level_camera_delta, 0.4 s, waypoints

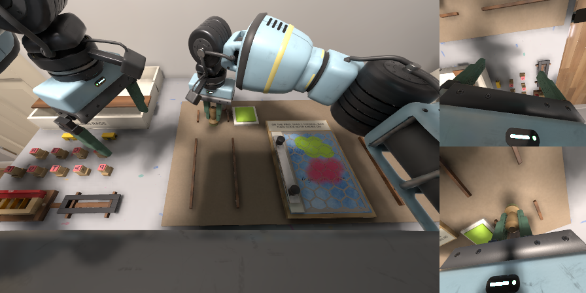R -19 359 349, -1 100 1, -97 -1 25, 22. L -193 245 207, 0 100 -1, -33 -1 -94, 110. Base. Head 0 57. Camera 399, 0 84 54, 100 0 0

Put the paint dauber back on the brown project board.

R500498500500500500514 L500500500 B500500500
